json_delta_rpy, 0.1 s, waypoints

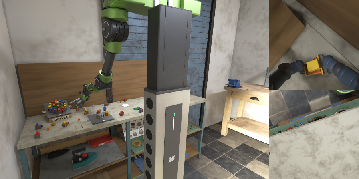R 267 -480 252, 0 0 -100, 25 97 0, 126, tips 0 -75 146, 12 74 147, -12 74 147. L 696 387 44, 20 66 -72, 65 -65 -41, 66, tips 0 21 146, 12 -104 128, -12 -21 147. Base. Camera -714 556 519, 84 -48 -23, -50 -87 -1

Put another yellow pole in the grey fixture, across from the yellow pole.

{"right": {"position": {"x": 0.2, "y": 0.4, "z": 0.1}, "rotation": {"roll": 0.3, "pitch": -0.6, "yaw": -0.5}, "index": {"index_x": 0.0, "index_y": -0.1, "index_z": 0.0}, "middle": {"middle_x": 0.0, "middle_y": -0.1, "middle_z": 0.0}}, "left": {"position": {"x": 0.0, "y": 0.0, "z": -0.1}, "rotation": {"roll": -0.6, "pitch": 0.1, "yaw": 0.0}, "grip": 0.44, "thumb": {"thumb_x": 0.0, "thumb_y": -5.0, "thumb_z": 0.0}, "index": {"index_x": 0.0, "index_y": 0.8, "index_z": 0.7}, "middle": {"middle_x": 0.0, "middle_y": 12.4, "middle_z": -4.1}}}
